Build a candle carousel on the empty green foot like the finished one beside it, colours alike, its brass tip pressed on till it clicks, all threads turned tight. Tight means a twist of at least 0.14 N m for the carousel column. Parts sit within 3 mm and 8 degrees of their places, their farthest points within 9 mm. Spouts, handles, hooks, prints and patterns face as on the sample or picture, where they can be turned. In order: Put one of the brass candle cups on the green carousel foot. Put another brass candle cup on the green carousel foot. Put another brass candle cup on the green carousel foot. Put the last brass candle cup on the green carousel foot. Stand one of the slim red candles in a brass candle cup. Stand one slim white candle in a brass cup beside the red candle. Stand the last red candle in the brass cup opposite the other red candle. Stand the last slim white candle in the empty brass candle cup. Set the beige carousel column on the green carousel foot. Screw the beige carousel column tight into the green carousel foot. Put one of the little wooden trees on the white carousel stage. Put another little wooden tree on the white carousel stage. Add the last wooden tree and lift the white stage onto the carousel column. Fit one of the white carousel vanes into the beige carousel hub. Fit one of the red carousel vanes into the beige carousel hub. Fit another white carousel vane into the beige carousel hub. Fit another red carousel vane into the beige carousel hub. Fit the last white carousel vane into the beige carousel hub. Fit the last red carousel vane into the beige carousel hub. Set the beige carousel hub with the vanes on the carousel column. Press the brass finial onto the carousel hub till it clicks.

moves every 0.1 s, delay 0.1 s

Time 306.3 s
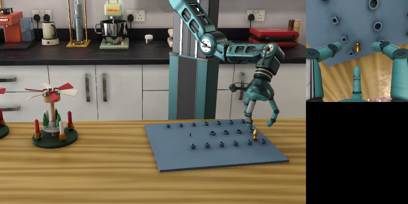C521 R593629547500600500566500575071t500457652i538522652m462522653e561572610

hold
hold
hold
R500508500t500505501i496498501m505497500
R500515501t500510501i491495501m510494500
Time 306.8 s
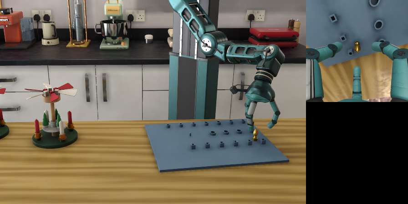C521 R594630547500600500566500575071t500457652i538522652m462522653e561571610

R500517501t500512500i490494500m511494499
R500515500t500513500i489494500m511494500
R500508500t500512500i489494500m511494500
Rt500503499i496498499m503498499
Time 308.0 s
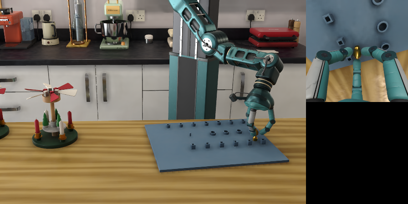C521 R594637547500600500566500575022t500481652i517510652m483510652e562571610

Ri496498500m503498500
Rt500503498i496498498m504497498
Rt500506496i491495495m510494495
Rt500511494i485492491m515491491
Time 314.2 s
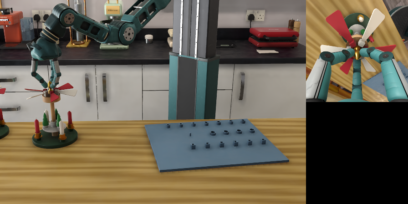C521 R411596555501600500593499537013t500485652i513508651m488507652e470560606

Ri487489492
Ri487489491
Ri487489491
Rt500511495i486489491m516491490
R500502501t501520489i476483482m526485481
R500504501t501527482i467479471m534480470
R501506501500500499500i467478471
R501509501500500499500i467479471
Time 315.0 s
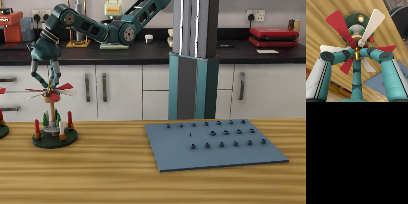C521 R411596555501600500593499537012t500486651i513508651m488507651e470561606

R500511500i467479472
R501514500i467479472
R501517501i468479472
R501519501
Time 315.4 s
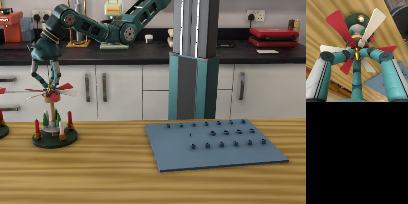C521 R411597555500600499593500537011t500487651i513507651m489507651e470561606

R501520501
hold
R500515501
R500510500
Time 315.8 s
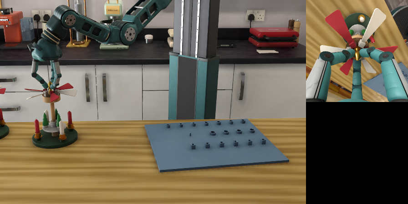C521 R411597555500600498593501537011t500487650i513507650m489507650e471561607

R500506500
R500503501
R500501501
R500500501
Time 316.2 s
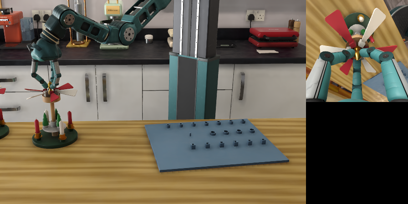C521 R411597555501600499593499537011t500486650i513507650m489507650e470561606

hold
R500499501
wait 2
Rt500518490i476486484m524486484
Rt500504498i494496497m506496497
R500500501t500499500i501500500m499500500
Rt500499500
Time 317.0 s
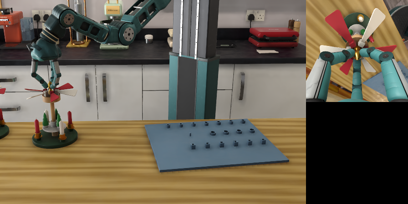C521 R411597555502600500593499537013t500485651i514508651m488507652e470560606

Rt500499499i501501499m499501499
R500501500t500498499i501501499m499501499
Rt500493500i506504500m493504500
Rt500484501i512507501m486508501
Rt500481502i516509502m482510501
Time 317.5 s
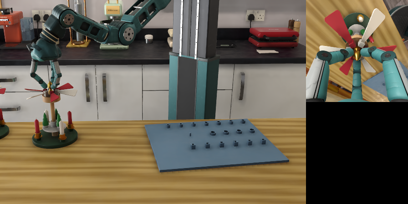C521 R411597555502600500593498537020t500482651i516509651m485509651e470560606

Rt500485501i513508501m486508501
hold
hold
hold
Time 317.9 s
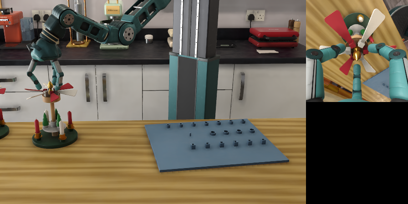C521 R411597555502600500593499537057t500463652i531518652m468519652e470560606

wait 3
R500499500
hold
R500496500
R500491500
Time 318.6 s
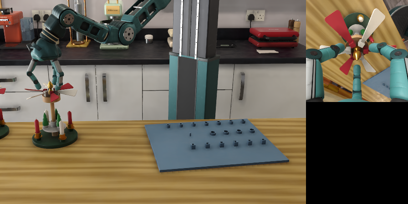C521 R411597555502600500593499537060t500462652i533519652m467519652e470560606

R502485501
R506478506
R513474512
R522474521500500501500
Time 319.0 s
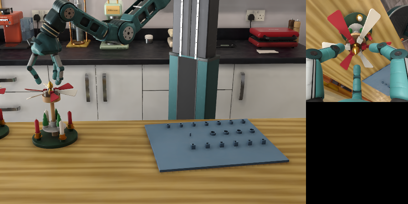C521 R412591556502600499593499537060t500462652i533519652m467519652e470560606

R528478526
R529483527501500500500
R527487525
R522492521
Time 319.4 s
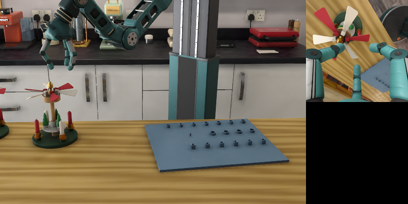C521 R423581566500600499593500537060t500462652i533519652m467519652e474566609

R517496516
R511500511501500500500
R507502507
hold
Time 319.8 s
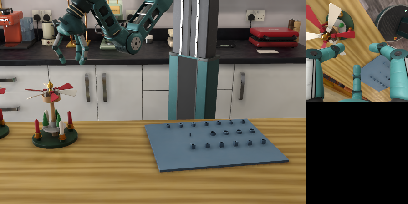C521 R430579573500600500593500537060t500462652i533519652m467519652e477571611

hold
hold
hold
R495499496m501500500
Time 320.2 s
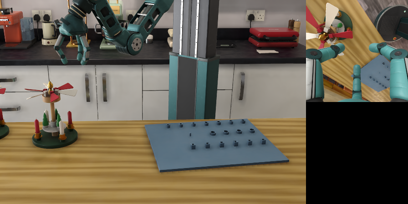C521 R431579574500600500593500537060t500462652i533519652m467519652e477571612

R489500490t500506500i495497500m505497500
R481508482500500499500t500511500i490494500m510494500
R474518475t500511500m510494500
R470525472t500501500i498499500m502499500
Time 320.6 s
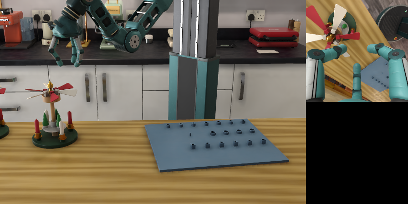C521 R425581568501600500593499537046t500469652i527516652m473516652e475568610

R470528473499500500500t500505499i493496498m507496498
R476526477t500503500i497498500m503498500
R482522482t500505499i495497499m505497499
R488517488t500500501i501501501m499500501
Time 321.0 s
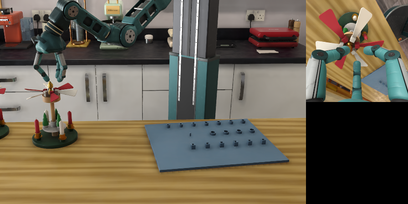C521 R414592558502600500593498537033t500474652i521512651m479512652e471562607

R493513493t500502500i498499500m502499500
R497507497t500507498i492495497m508495497
Rt500502499i498499499m502499499
Rt500498501i502501501m498501501
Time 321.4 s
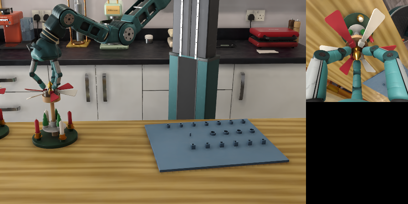C521 R411597555501600500593499537024t500479651i517510651m483510651e470560606

Rm495503502
Rt500500501i501500502m499500502
Rt500508500i494497501m506496501
Rt500502500i499499500m501499500
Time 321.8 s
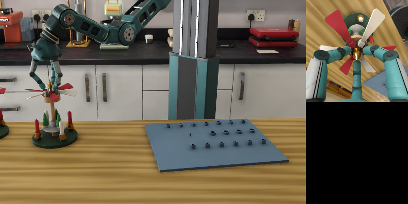C521 R411597555501600500593499537030t500476652i520512652m480511653e470561606

Rt500506498i493496497m507496497
Rt500503500i497498500m504498500
Rt500504500
Rt500503501i498499501m502499501
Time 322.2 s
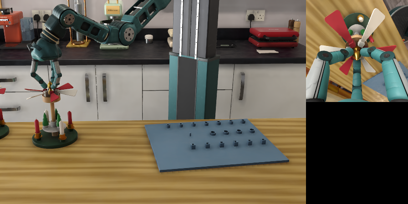C521 R411597555501600500593499537017t500483652i515508652m486508652e470561606

Rt500501499i498499498m503498498
Rt500505497i493496495m508496495
Rt500508496i489494494m512493493
Rm511494494
hold
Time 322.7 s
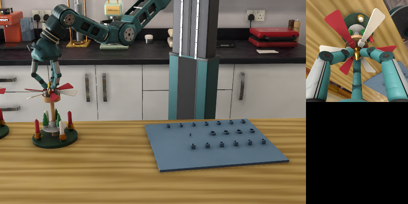C521 R411597555501600500593499537014t500484651i513508651m487507652e470561606

Ri490494494m511494494
Rt500507496
hold
R500499500
hold
R500498500
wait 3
R500498500i491495496m510494495
Rt500508497i489494495m511493494
Rt500509496i488493493m513492492
Rt500510495i486492492m514492491
Rt500508496i489494494m511494494
R500499500t500503499i496498498m504498498
Rt500499500i501500500m499500500
R500500500t500498500i501501500m499501500
Rt500498500i502501500m498501500
Rt500497500i502501500m498501500
R500500500t500494500i505503500m494503500
R500499500t500488500i510506500m489506500
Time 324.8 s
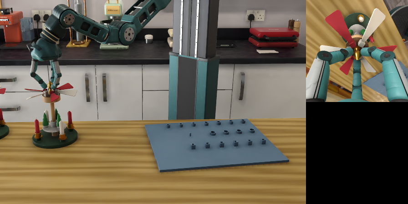C521 R411597555501600500593499537020t500481652i516509652m485509652e470561606

R500497501t500484501i514508501m485508501
R501492501t500485501i514508501m486508501
R501486501
R505479504i505503500m495503500
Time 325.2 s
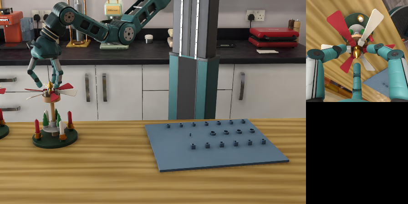C521 R411594555501600500593499537053t500464652i530517653m470517653e470560606

R511474510
R521474519
R528478526
R529482527501500500500
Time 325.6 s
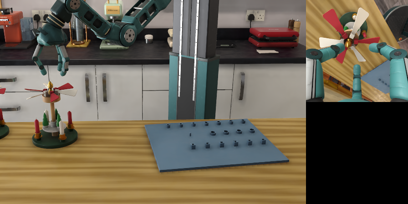C521 R417584561501600499593500537060t500462653i533519653m467519653e471562607

R527486526501500500500
R523491522
R518495518
R512499512501500500500
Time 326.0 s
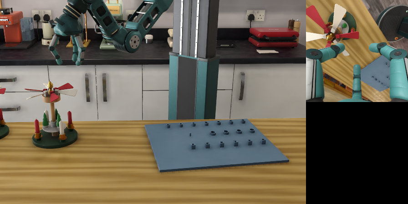C521 R428578571500600499593500537060t500462653i533519653m467519653e475569610

R508502507
R504502503
hold
hold
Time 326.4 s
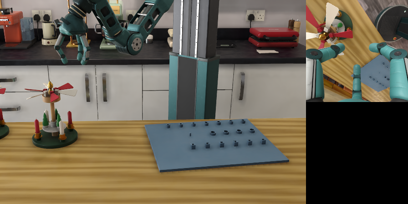C521 R431579574500600500593500537060t500462653i533519653m467519653e477571612

hold
hold
hold
hold
